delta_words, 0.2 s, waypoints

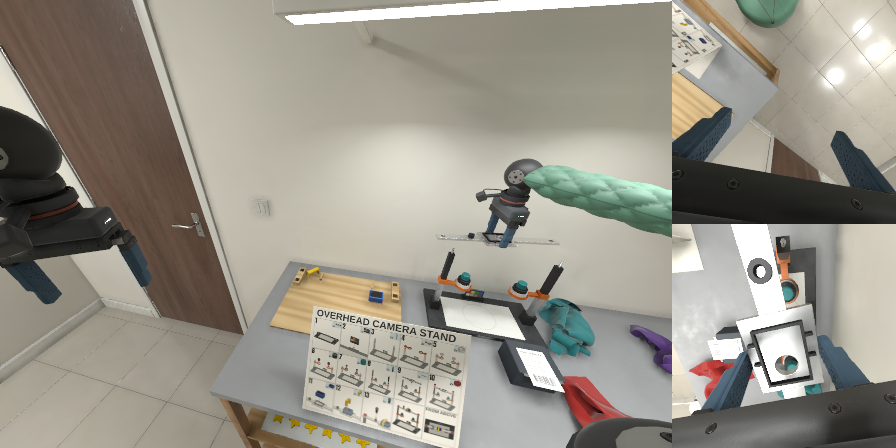R 525 404 612, 0 100 0, 9 0 100, 72. L -372 258 255, 0 100 0, -96 0 -29, 110. Base. Camera 797, 0 50 87, 100 0 0

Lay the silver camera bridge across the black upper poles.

R right 35 down 9 near 2 cw 5 close 10 L right 0 tipaway 0 B500500500
